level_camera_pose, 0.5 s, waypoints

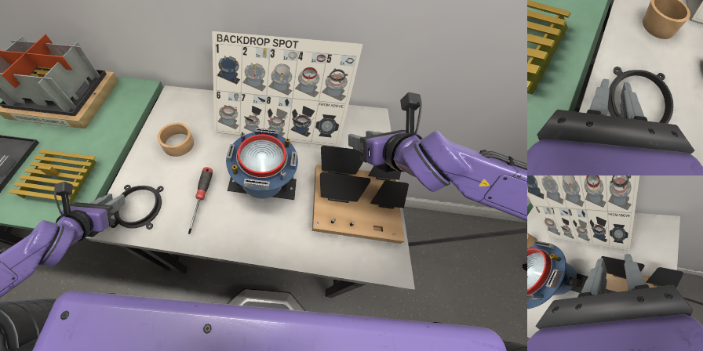R 229 452 372, -18 64 74, 97 1 23, 34. L -415 626 297, 7 65 76, 100 0 -9, 25. Base. Head 4 59. Camera 1416, 0 86 52, 100 0 0
R557613343482564574597501523034 L396657324507565576600500491025 B500500500 E500500

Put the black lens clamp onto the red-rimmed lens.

R557613343483565574597500523034 L396657324507565576600500491006 B500500499
